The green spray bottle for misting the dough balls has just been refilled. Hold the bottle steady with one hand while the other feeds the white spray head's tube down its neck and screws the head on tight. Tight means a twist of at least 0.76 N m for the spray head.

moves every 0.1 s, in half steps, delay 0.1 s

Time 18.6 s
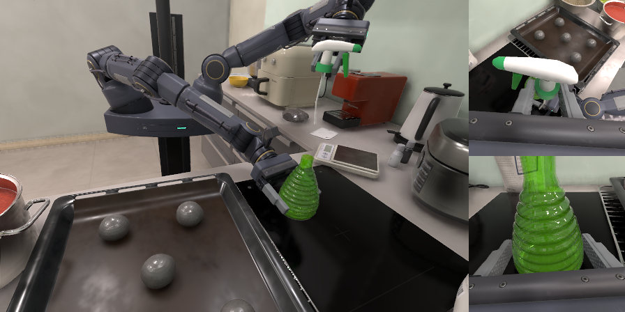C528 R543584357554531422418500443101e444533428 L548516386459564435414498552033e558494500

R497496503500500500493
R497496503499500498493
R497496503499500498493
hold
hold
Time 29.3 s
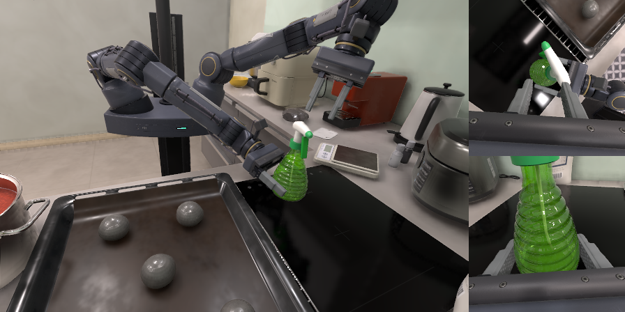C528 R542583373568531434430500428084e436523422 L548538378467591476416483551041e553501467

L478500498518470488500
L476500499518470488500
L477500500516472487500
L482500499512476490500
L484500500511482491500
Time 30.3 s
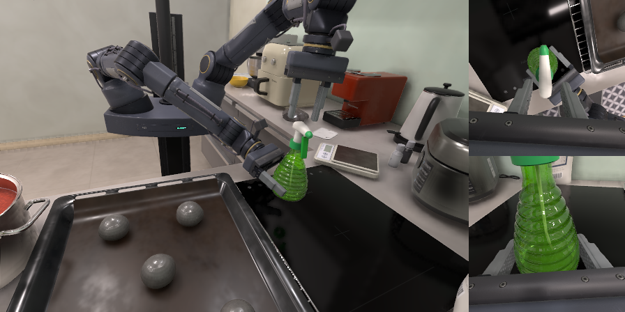C528 R542583373568531434430500428084e436523422 L539540376494600494400495503041e536484458

L499530506511482491500e436476469
L504538505508486494500e453490474
L504534505503492497500e477500485
L501524504
L498512504
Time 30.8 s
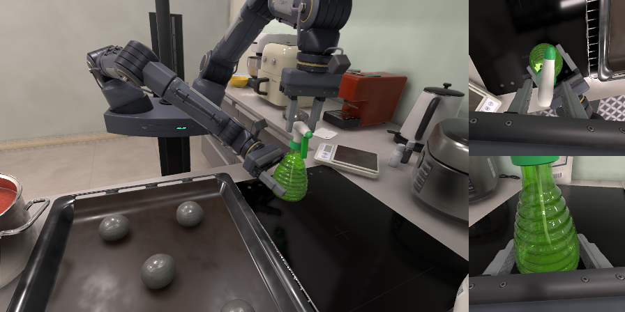C528 R542583373568531434430500428084e436523422 L539548376499600500400499491041e522478453

hold
hold
hold
hold
hold
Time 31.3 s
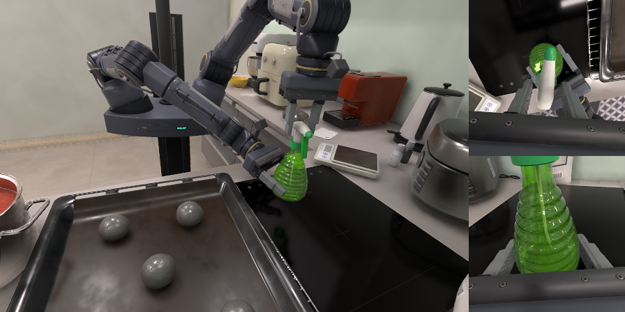C528 R542583373568531434430500428084e436523422 L539549377499600500400499491041e522478452

hold
hold
hold
hold
hold
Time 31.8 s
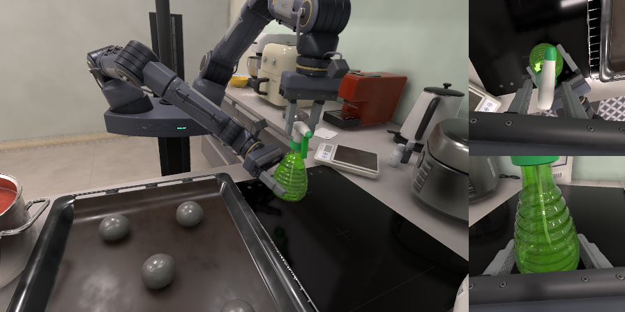C528 R542583373568531434430500428084e436523422 L539549377499600500400499491041e522478452

L498498501499500498493
hold
hold
hold
L497498503500500500493
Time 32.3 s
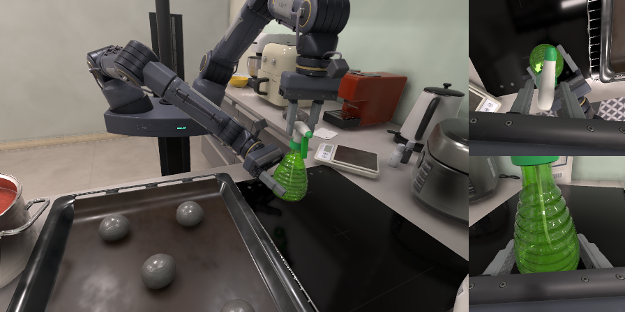C528 R542583373568531434430500428084e436523422 L539549376500600500400500491034e522478453

L497498503500500500493
L497498503500500500493
L497498503500500500493
L497498503500500500493
hold
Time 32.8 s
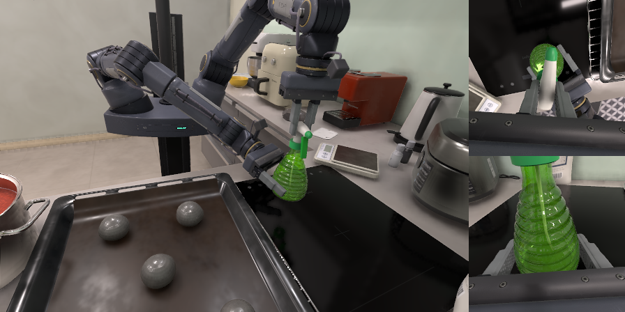C528 R542583373568531434430500428084e436523422 L539549376500600500400500491020e522478453

L497498503500516500493
L497500503500556500500
L497500503500590500500e524516501
L497502503500602500500e538524503
L497500503500604500500
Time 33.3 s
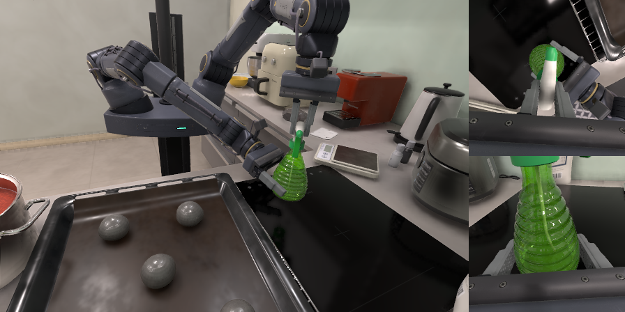C528 R542583373568531434430500428084e436523422 L539550377500600500407500537020e524479453

L497500503500602500500
L497500503500604500500
L497500503500604500500
L497500503500606500500
L497500503500604500500
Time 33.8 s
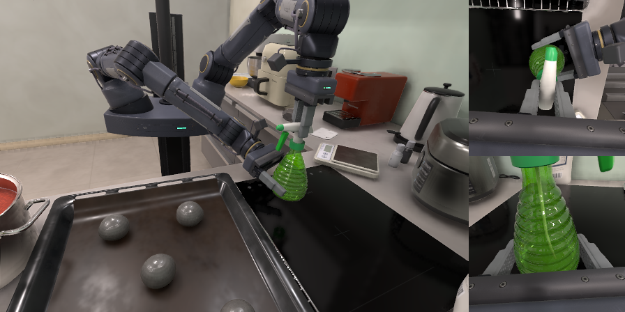C528 R542583373568531434430500428084e436523422 L539550377500600500469500595020e530483455

L497500503500602500500
L497500503500604500500
L497500503500606500500
L497500503500606500500
L497500503500604500500
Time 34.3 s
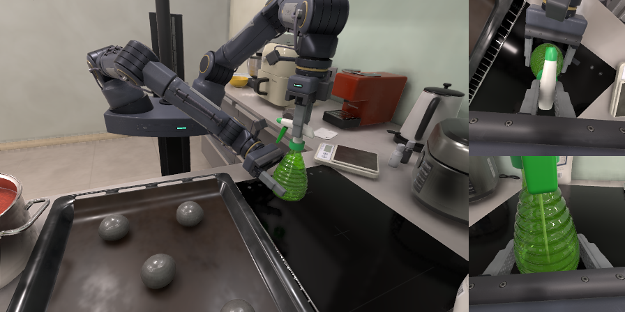C528 R542583373568531434430500428084e436523422 L539550377500600500561500579020e534486455

L498500501500604500500
L498500501500604500500
L497500503500602500500
L497500503500604500500
L497500503500604500500
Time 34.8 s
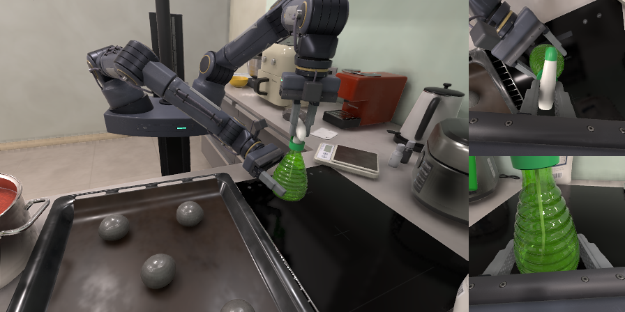C528 R542584373568531434430500428084e436523422 L539550377500600500600500494020e537489455

L498500501500604500500
L497500503500604500500
L497500503500604500500
L497500503500602500500
L497500503500604500500
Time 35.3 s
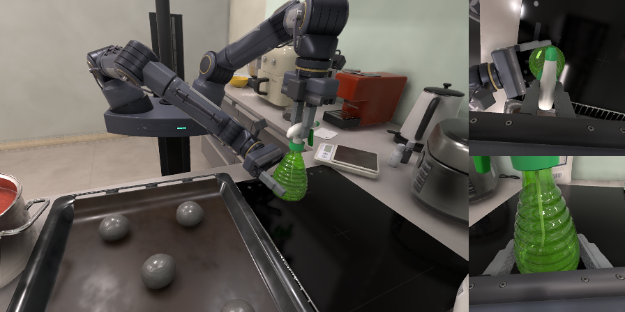C528 R542583373568531434430500428084e436523422 L539550377500600500543500410020e540492455

L497500503500604500500
L497500503500598500500
L498500501502584499500
L498500501502572499500
L497500503500570500500
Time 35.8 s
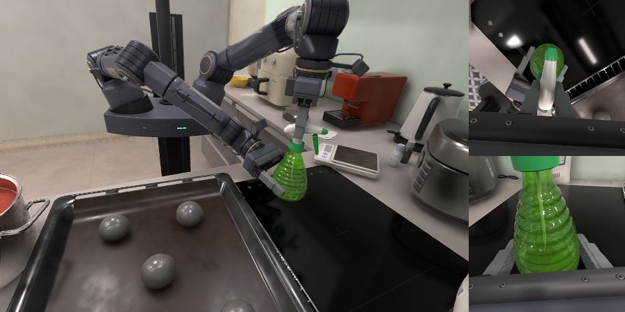C528 R542584373567531433429500430084e436523422 L539550376500600500460500408020e542495455

R498498501499494498505 L497500503500560500500
L497500503500536500500
L497500503500518500500
hold
hold
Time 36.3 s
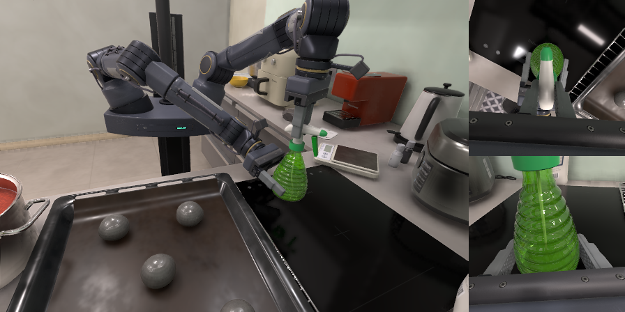C528 R541584373566531431428500431083e437523423 L539550376500600500435500424020e543497455

hold
hold
hold
hold
hold
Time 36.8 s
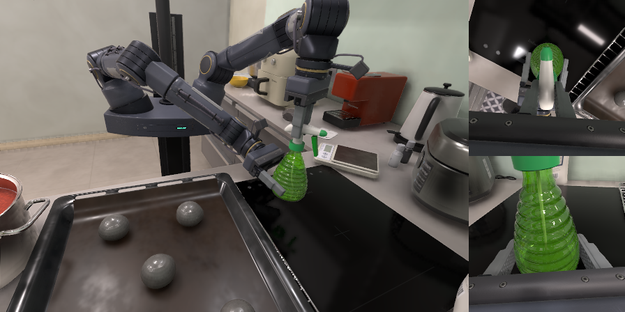C528 R541584373566531431428500431083e437523423 L539550376500600500434500424020e543497455

hold
hold
hold
hold
hold
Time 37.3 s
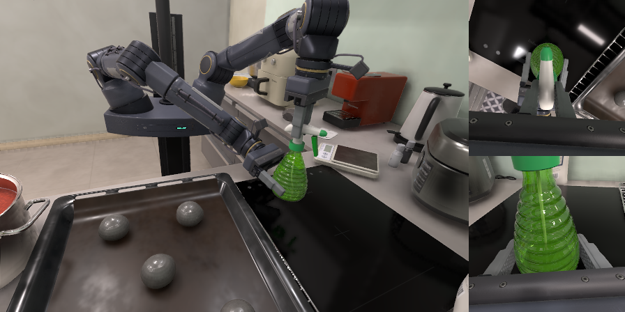C528 R541584373566531431428500431083e437523423 L539550376500600500434500425020e543497455

hold
R501500502500492500528 L497500503500508500535
hold
hold
hold
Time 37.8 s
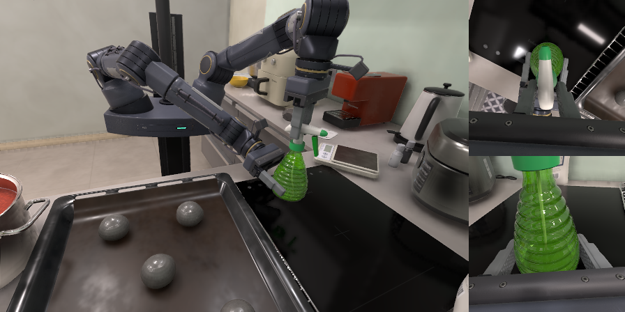C528 R542584373567531432429500430087e437523423 L539551376499600500433500426036e543497455

hold
hold
R497496503
R487492513 L500482503
R473486524 L498464504
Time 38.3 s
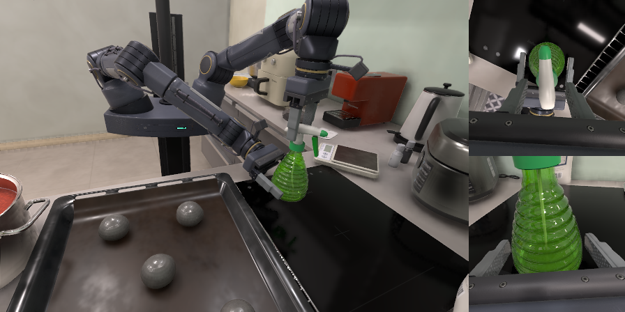C528 R542584373568531434430500428110e436524422 L539550376499600500432500427055e543497455

R457476540 L490448516499494498500
R445470552e466448489 L484442534499488498500
R438454560e459434494 L473448563500480500500
R439440562e459428500 L462464587500472500500e503440577
R449444551e461438503 L463478584500472500500
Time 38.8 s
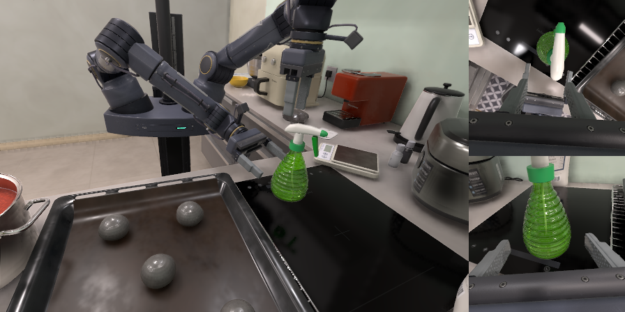C528 R529575386568531434431500428110e428511419 L535538386500600499441500420055e542489462

R462454536e473456504 L472484564501478502500
R478474518e485474504 L484492534501488502500
R492490506 L493496513
hold
hold
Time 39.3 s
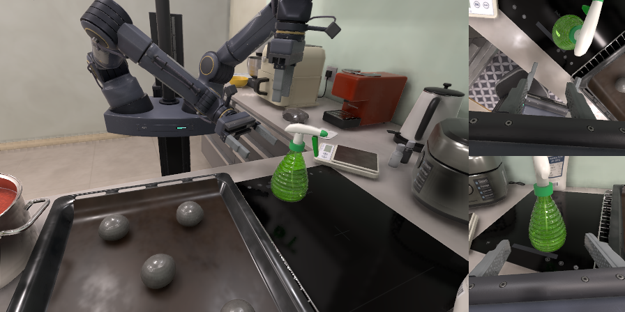C528 R522567392568531434430500428110e421501420 L530535397500600500452500412055e542479475

hold
hold
hold
hold
hold
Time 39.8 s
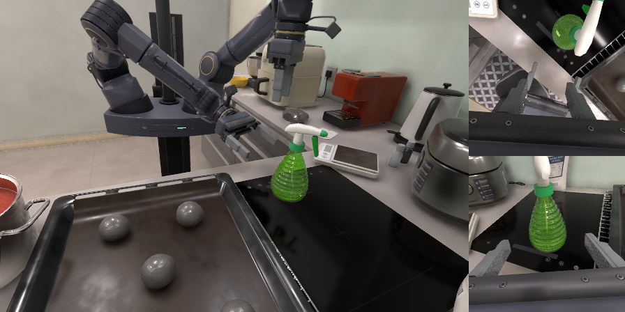C528 R522567392568531434430500428110e421501420 L530535397500600500452500412055e542479475

hold
hold
hold
hold
hold
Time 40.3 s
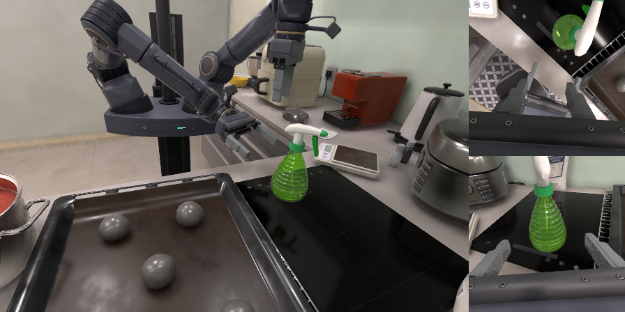C528 R522567392568531434430500428110e421501420 L530535397500600500452500412055e542479475

hold
hold
hold
hold
hold
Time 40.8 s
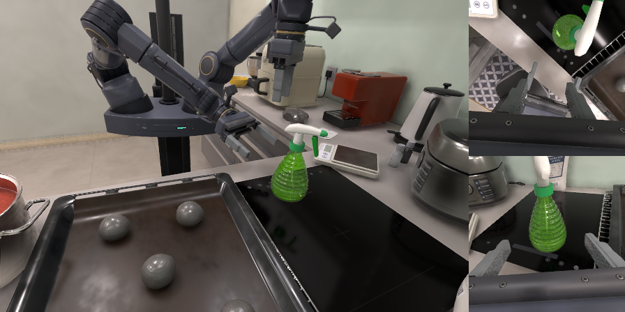C528 R522567392568531434430500428110e421501420 L530535397500600500452500413055e542479475

hold
hold
hold
hold
hold
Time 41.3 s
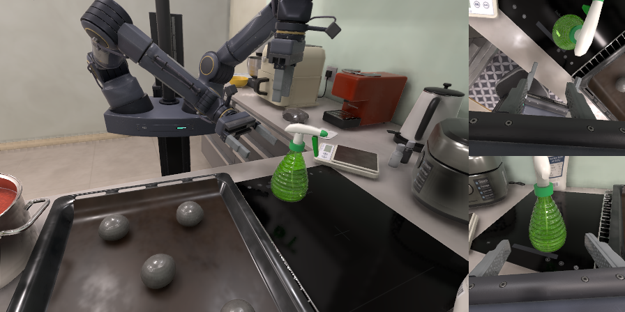C528 R522567392568531434430500428110e421501420 L530535397500600500452500412055e542479475

hold
hold
hold
hold
hold
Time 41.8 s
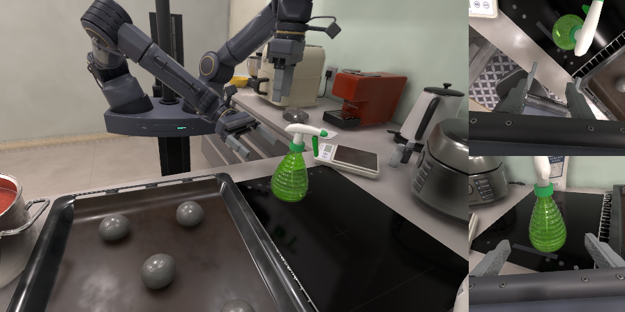C528 R522567392568531434430500428110e421501420 L530535397500600500452500412055e542479475

done
